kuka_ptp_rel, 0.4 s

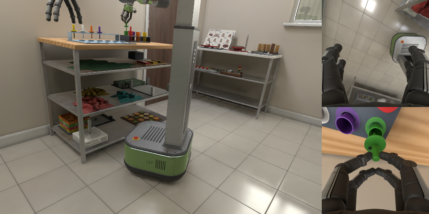R joints 41 29 61 19 156 106 30, 588 -586 1041, 37 -10 -92, 24 97 -1, 10, tips 19 -11 146, 18 14 147, -18 6 144, -18 -6 144. L joints 51 -22 89 49 113 156 152, 333 504 987, 0 0 -100, 0 -100 0, 126, tips 18 74 147, 18 -74 147, -18 -74 147, -18 74 147. Torso joints 741. Base. Camera -342 1299 962, 25 -91 -34, -95 -29 7

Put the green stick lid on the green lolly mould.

R: PTP_REL {A1 -0.11, A2 -2.02, A3 -2.60, A4 1.71, A5 1.86, A6 -3.97, A7 1.48}
R: GRIP(0.0)
